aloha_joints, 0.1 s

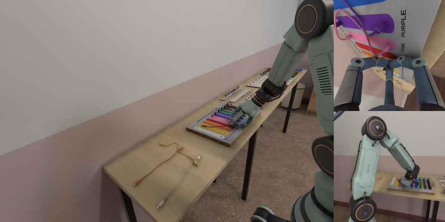R joints 46 5 132 71 51 114, 362 -158 40, 53 33 -78, -75 62 -25, 5, tips 0 -11 132, 7 4 132, -10 6 132. Torso joints 87. Base. Camera 53 584 495, 66 -62 -42, -72 -69 -9
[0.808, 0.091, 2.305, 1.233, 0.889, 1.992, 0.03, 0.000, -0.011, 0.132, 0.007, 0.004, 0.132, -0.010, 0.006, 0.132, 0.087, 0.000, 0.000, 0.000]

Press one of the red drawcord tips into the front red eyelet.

[0.808, 0.091, 2.305, 1.234, 0.888, 1.991, 0.00, 0.000, -0.005, 0.127, 0.006, 0.003, 0.132, -0.003, 0.000, 0.126, 0.087, 0.000, 0.000, 0.000]
